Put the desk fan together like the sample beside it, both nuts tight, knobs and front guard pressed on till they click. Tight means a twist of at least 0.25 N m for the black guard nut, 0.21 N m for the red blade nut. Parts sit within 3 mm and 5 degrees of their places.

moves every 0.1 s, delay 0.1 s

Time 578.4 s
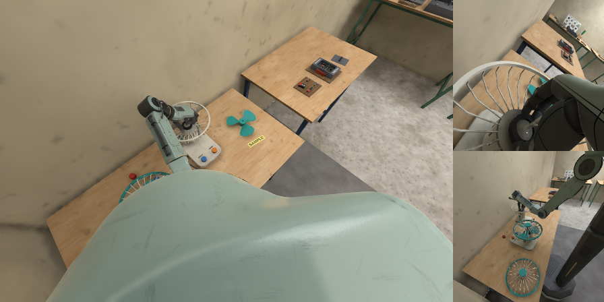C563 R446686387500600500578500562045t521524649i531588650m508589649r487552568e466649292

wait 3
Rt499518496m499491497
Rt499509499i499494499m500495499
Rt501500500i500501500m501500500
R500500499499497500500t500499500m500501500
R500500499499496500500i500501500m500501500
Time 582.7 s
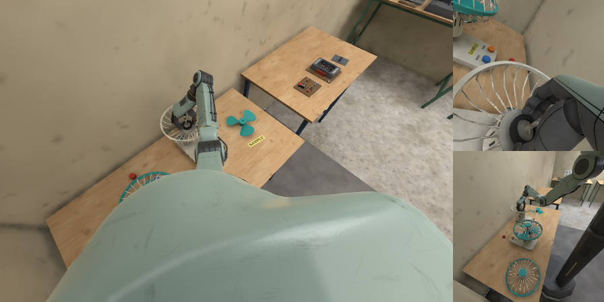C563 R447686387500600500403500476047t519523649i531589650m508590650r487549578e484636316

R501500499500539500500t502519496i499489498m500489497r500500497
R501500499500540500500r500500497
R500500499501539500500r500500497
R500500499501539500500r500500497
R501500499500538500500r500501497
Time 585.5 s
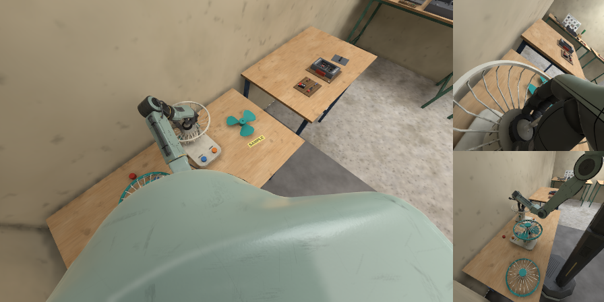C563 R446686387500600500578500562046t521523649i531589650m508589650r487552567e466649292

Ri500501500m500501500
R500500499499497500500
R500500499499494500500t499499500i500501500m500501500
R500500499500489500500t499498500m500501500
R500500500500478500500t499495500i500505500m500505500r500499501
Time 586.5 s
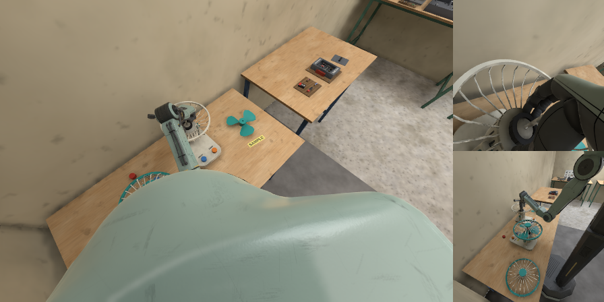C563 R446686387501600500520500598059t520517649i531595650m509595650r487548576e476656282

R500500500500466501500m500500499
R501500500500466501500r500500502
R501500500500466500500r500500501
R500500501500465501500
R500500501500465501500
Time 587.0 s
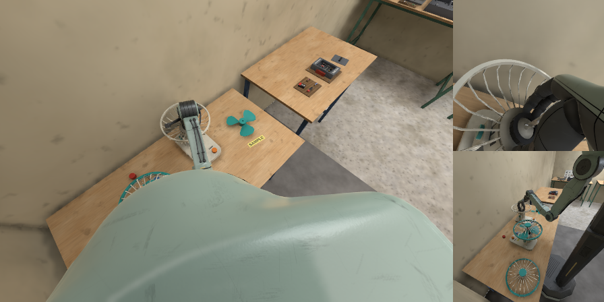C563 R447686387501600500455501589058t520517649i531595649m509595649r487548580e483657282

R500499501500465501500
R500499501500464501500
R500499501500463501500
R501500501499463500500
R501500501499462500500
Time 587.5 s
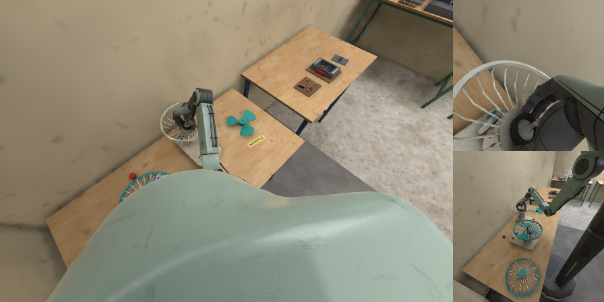C563 R447686387500600501408500540058t520517649i531595649m509595649r487548580e486652295

R500499501499462500500
R500499500499463500500
R500499500499463500500
R499499500500463500500
R499499501500469500500
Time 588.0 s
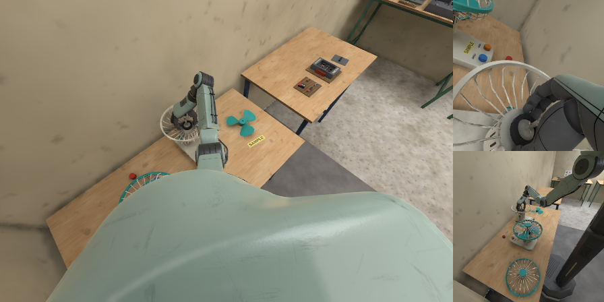C563 R447686387500600500405500469058t520517649i531595649m509595649r487548580e485637314

R499499500500483500500
hold
hold
R501500500499500500500t500501500
R500501501499500499500t500504500i500496500m500496500
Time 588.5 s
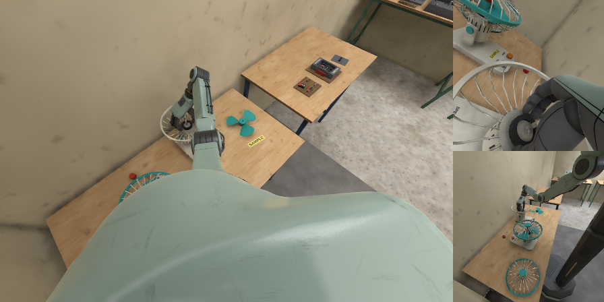C563 R446686387500600500414500449058t520517649i531595649m509595649r487548580e482629322

R500500501500501499500t500508500i500493500m500493500
R500500500500504500500t500510500i500490501m500490501
R500500499500510500500t500503499i499499500m500499500
R500500500500517500500t501513497i499496499m499495498r500500498
R501500500500526500500t502525494i498491498m499490496r500500496
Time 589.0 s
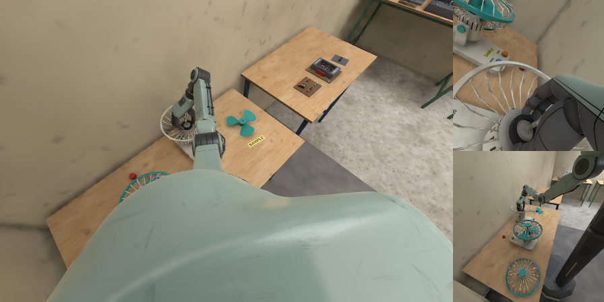C563 R446686387500600500409500458049t519522649i531589650m509590650r487548580e483630321

R501500500500534500500t503530493i499488498m499487496
R500500499500538500500t503528493i499487497r500500496
R500499499501539500500t503529493i499484497m500484496r500500497
R499500499501539500500r500500497
R499500499500538500500r500501497
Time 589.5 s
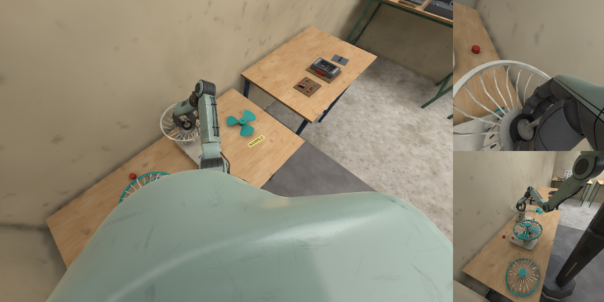C563 R447686387500600500403500524045t519525648i531589650m508589650r487548574e486646304

R500500499500538500500
R500500499500537500500r500501497
R500500499500536499500
R500500499500535499500t504530492m499484495r500501497
R500500499501535499500
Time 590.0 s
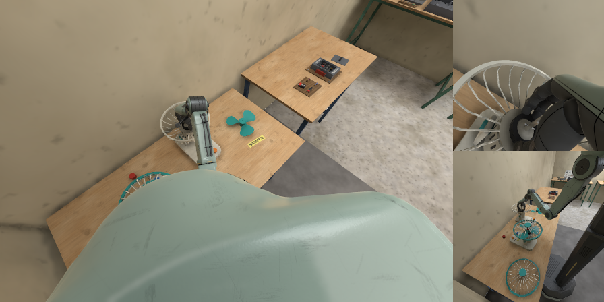C563 R447686387499600499443500582045t519525648i532588650m508589650r487550570e485655287

R500500499501534499500
R500500499500534499500r500501499
R500500499499534499500
R500500500500532499500
R500499499500524499500
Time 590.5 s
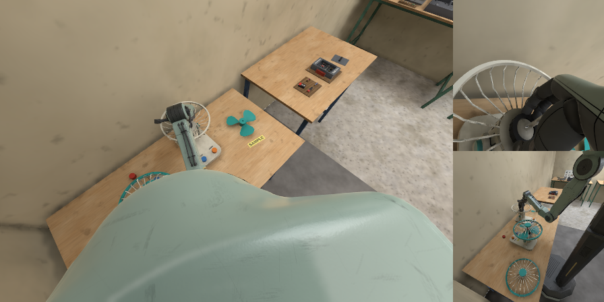C563 R446686387499600500504500600045t520525648i532589650m508589650r487551567e480657280

R500499499500517499500
R500500500500515499500
R501499499499515500500
R501499499499514500500
R500500499500514499500
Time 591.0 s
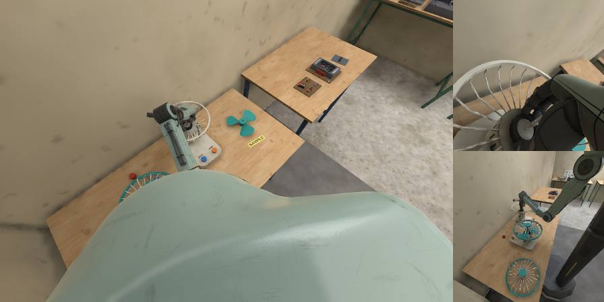C563 R446686387499600500537500593045t519525648i532588650m508589650r487551567e475656282

R501499499500515499500
R501499499499515500500
R501499499499515500500t508529493i496485497
R502499499499514499500
R502499498499509499500t512529493
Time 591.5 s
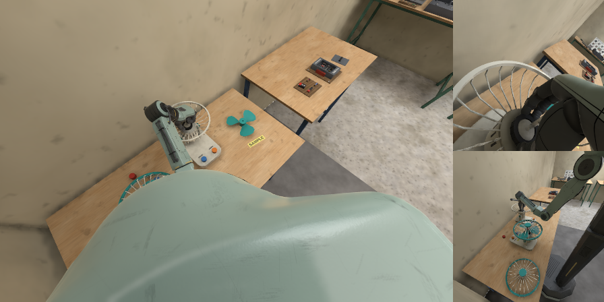C563 R446686387499600501559500581044t514525648i532587650m508590650r487551567e471653286

hold
Rt514530493
hold
R501499499500500500500t515530492
hold
Rt516530492
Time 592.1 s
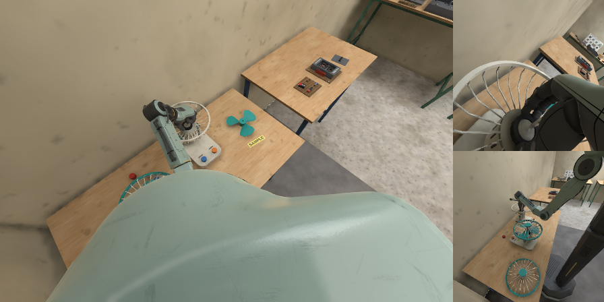C563 R446686387500600501561499579044t514525648i532587650m508590650r487551567e470653287

hold
R500500500500500500500
Rt516530492
hold
Rt516531491i496485496
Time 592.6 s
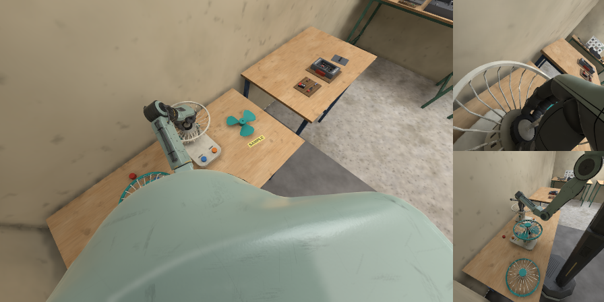C563 R446686387500600501559499581044t515525648i532588650m508590650r487551567e470653287

Rt515528493i497486497m499485495
Rt507513498i498494499m500493498
Rt499500500i501500500m501500500
Rt500499500i500501500m500501500
Ri500501500
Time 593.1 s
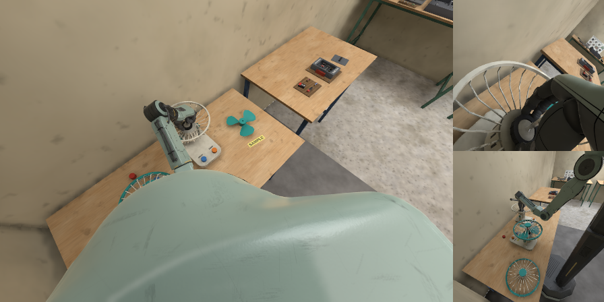C563 R446686388500600501559499580047t515523649i532588650m509591650r487551567e470653287

Rt501500500i499501500m499501500
Rt501499500i500502500m500501500
Rt502494500i500506500m500505500r500499502
Rt504490500i499510500m500508500r500498506
Rt503492500i499507500r500499506
Rt502496500i499503500m500503500r500499507
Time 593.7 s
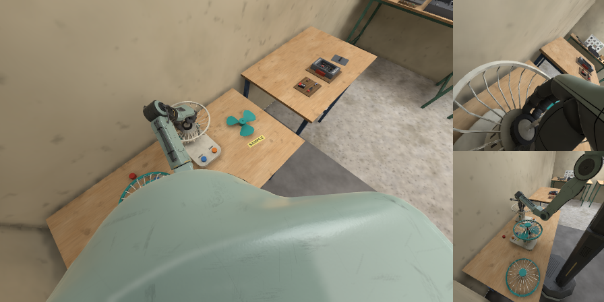C563 R446686387500600501561499580059t517517649i532595650m508597650r487550570e470653287

Rt501500500m500499500r500499506
Ri500499500r500499505
hold
Rr500500502
hold
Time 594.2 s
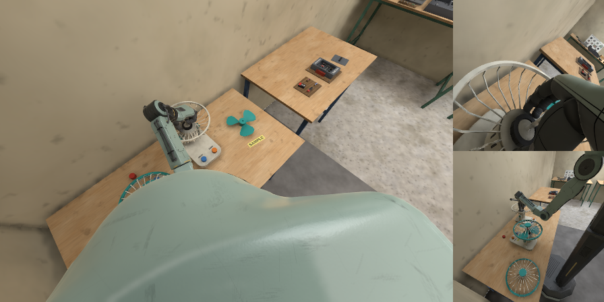C563 R446686387500600501561499580065t519514649i531598650m508598650r487549579e470653287

hold
R501489499499504500500
R502477498
R501470499500502500500
R501470499
R500472500
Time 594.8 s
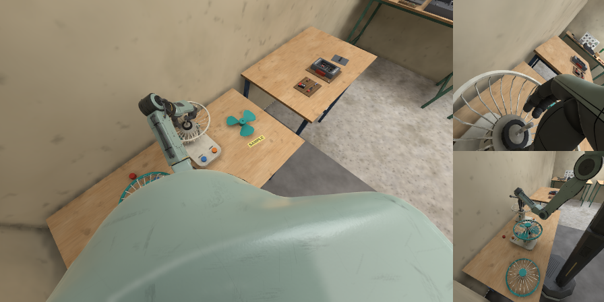C563 R446676387500600501564500577065t519514649i531598650m508598650r487549580e469651289

R500477500
R500487500
hold
hold
hold
hold
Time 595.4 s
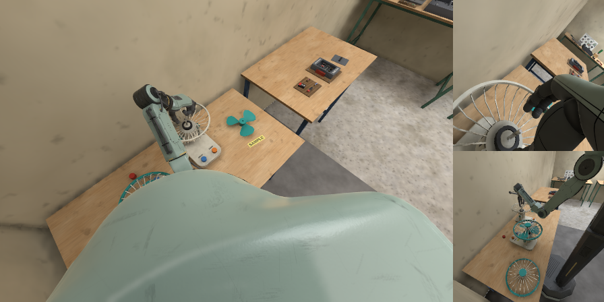C563 R446668387500600500564500577065t519514649i531598650m508598650r487549580e467649292

Rt500497501i498504501m500494498
Rt500489501i495513501m499478487
Rt500480501i493521500m499463467
Rt501478498i493521497m500464451
Rt500484498i493513497m503478460
Rt500492498i496506498m502494477
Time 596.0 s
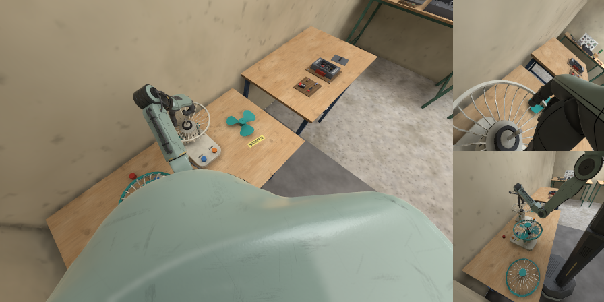C563 R446668387500600500564500577077t519492649i523621650m508556607r487549580e467649293

Rm500498490
Rm500499494
hold
hold
hold
hold
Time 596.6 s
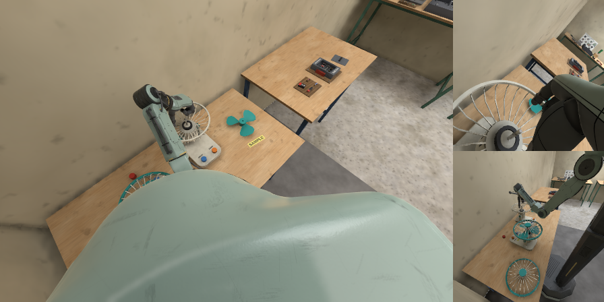C563 R446668387500600500564500577082t519487647i520625648m508552590r487549580e467649293

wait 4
R500499500
R502494501500499500500t500508501i499492501
R506484503501498500500t500511501i499489501
R515479507504496501500t500513501i500488501
R530480514508496502500t500511500i500490500
R542486518512495502500t500511500i500489500
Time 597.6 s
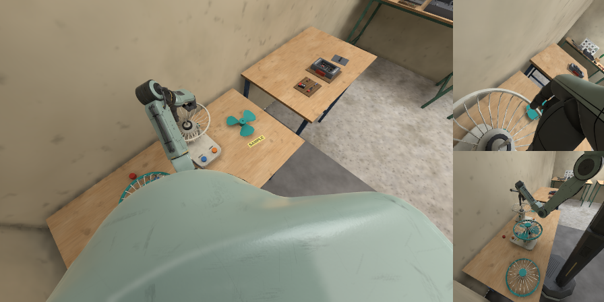C563 R451662389499600505561497580063t519500649i519612650m508552590r487549580e468649293

R547494520515494501500t500511500i500489500
R548503520516493500500t500511500i500489500
R548509520514492498500t500510500i500494500
R547513519511490496500t500503500i500495500
R546517520507489494500t500503500i500496500
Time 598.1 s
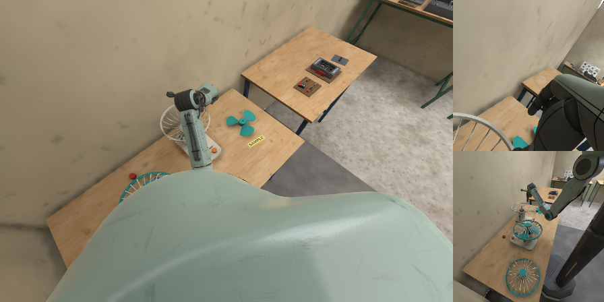C563 R477661401497596529549476584040t519516649i519597650m508552590r487549580e482656285

R546521519504489493500t500501500
R545524518502488493500t500511499i501489499m500500498r500500498
R543527517501487493500t500501500i500499500m500501500r500499500
R542529516499487493500t500499500r500500501
R540532515496488494500m500500501r500500501
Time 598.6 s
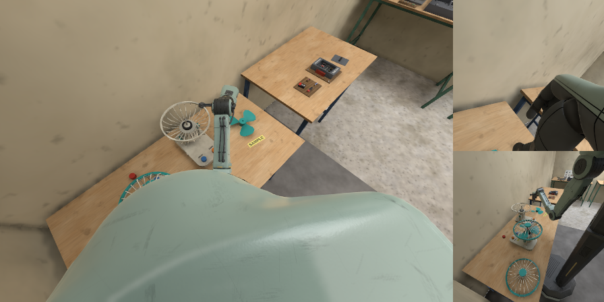C563 R502673411502595532524468592031t519521648i520590649m508552589r487548579e493658282

R537534514491488495500t500499500
R533535513488489497500i500501500
R528536512486490499500
R523536509486491500500
R517534507489492500500
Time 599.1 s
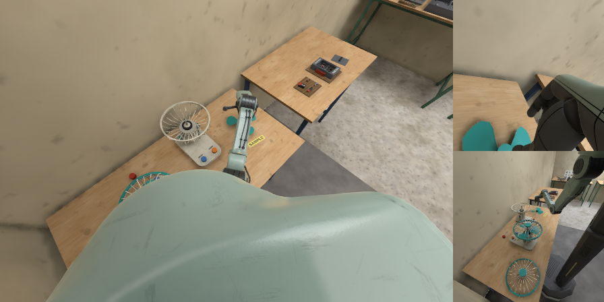C563 R520693417502599513502487599035t519519648i519593650m508552589r487548580e503651295

R512533505492493500500
R509531503494494500500
R505527502496495500500
R503519501498497500500
R501509500
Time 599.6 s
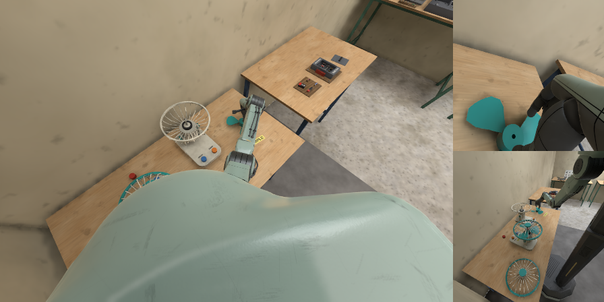C563 R526710419501600499490501600035t519519648i519594650m508552589r487548580e510642307

hold
hold
hold
R499508500
R499517501
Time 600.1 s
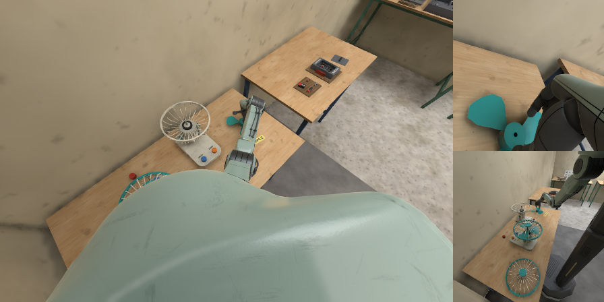C563 R526711419501600499490501599035t519519648i519594650m508552589r487548580e510641308

R499519500
R500516500
R500512500
R500509500
R500505500
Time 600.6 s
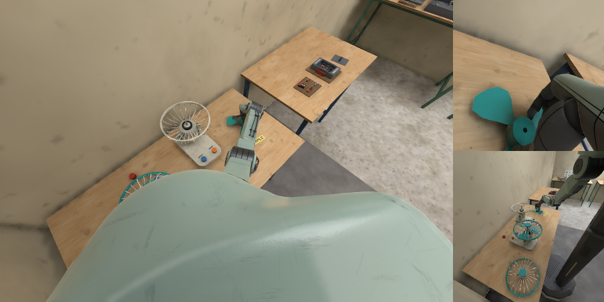C563 R526720419501600499490501599035t519519648i519594650m508552589r487548580e511639310

hold
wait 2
Rt500502500i500499500
Rt500505500i500495500
Rt500508500i500492500
Rt500510500i501490500
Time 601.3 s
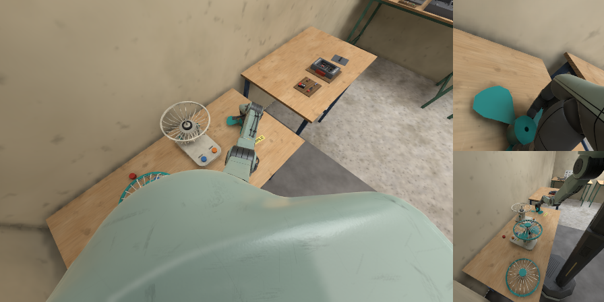C563 R526721419501600499490501599031t519522648i519591650m508552589r487548580e511639311

Rt500510500i501489500
Rt500502500i500496500
Rt501511497i501487497m500500497r500500497
Rt502521494i503479494m500500496r500500496
Rt503525494i504477494
Rt503527493i504475493m500500496r500500496
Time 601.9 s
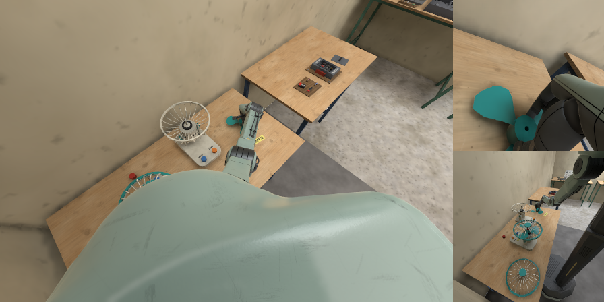C563 R526721419501600499490501599024t519525648i520585650m508552587r487548577e511639311

Rm500500496
Rm500500496r500500497
Rm500500496r500501497
R500498500
R500489500500499500500t502526494m500500496r500501497
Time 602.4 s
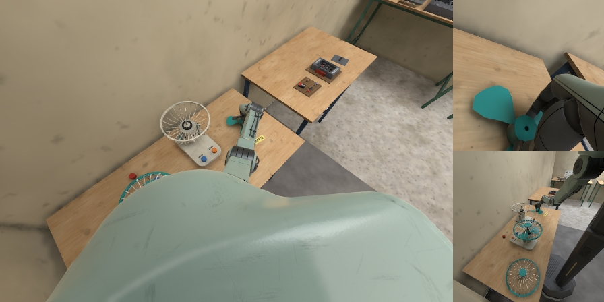C563 R526721419501600499490501599024t519526648i520585650m508552581r487549572e511639311

R499478499501499500500
R499469497504498500500m500501497r500501497
R498464494506497499500
R497462492507497498500
R496462490510497498500m500501500r500501499
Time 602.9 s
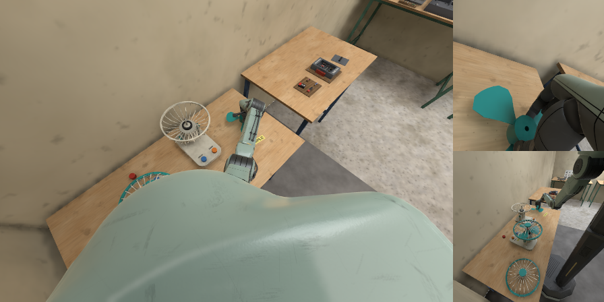C563 R525708418502600505487495599024t519526648i520585650m508553576r487550568e509645303

R496462489512496498500
R494459486513494498500
R492454483512493497500
R488453482509492497500
R484455484504491498500
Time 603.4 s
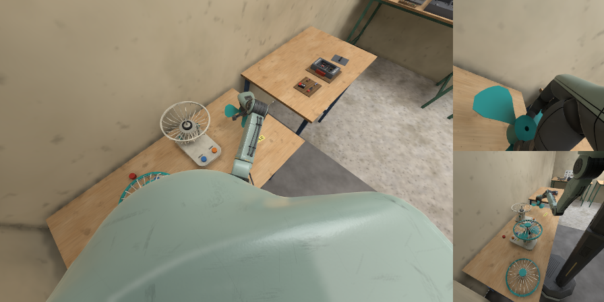C563 R522685412506596527477475594025t519526648i520585650m508554576r487551567e506654288

R478458486501489499500
R471461488499487499500
R464468489498485499500
R457474490499484499500
R454480490499484498500
